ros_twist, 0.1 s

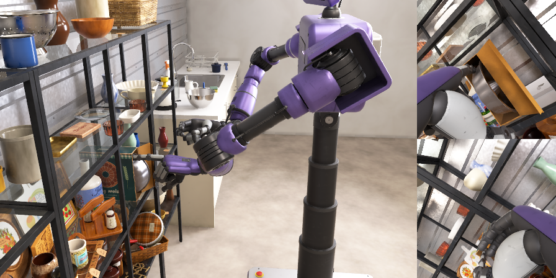R 662 -224 282, 22 97 12, 97 -23 0, 39, tips 26 49 217, 42 115 219, 11 115 219, -17 70 116, -38 68 104. L 787 -15 77, 64 12 -76, -74 -16 -65, 104, tips 59 -30 218, 48 -252 169, 9 -71 112, -17 -66 102, -39 -65 96. Camera 267 1652 983, 14 -92 -36, -99 -15 -2

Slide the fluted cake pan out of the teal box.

right_twist: {linear: {x: 0.056, y: -0.031, z: -0.140}, angular: {x: 0.10, y: 0.56, z: -0.37}}
right_gripper: {position: 0.040}
right_thumb: {thumb_x: 0.000, thumb_y: 0.000, thumb_z: 0.000}
right_index: {index_x: 0.000, index_y: 0.000, index_z: 0.000}
right_middle: {middle_x: 0.000, middle_y: 0.000, middle_z: 0.000}
right_ring: {ring_x: 0.000, ring_y: 0.000, ring_z: 0.000}
right_little: {little_x: 0.000, little_y: 0.000, little_z: 0.000}
left_twist: {linear: {x: 0.095, y: 0.011, z: 0.054}, angular: {x: 0.07, y: -0.32, z: 0.04}}
left_gripper: {position: 0.100}
left_thumb: {thumb_x: 0.000, thumb_y: 0.000, thumb_z: 0.000}
left_index: {index_x: -0.014, index_y: 0.010, index_z: 0.004}
left_middle: {middle_x: 0.000, middle_y: 0.000, middle_z: 0.000}
left_ring: {ring_x: 0.000, ring_y: 0.000, ring_z: 0.000}
left_little: {little_x: 0.000, little_y: 0.000, little_z: 0.000}
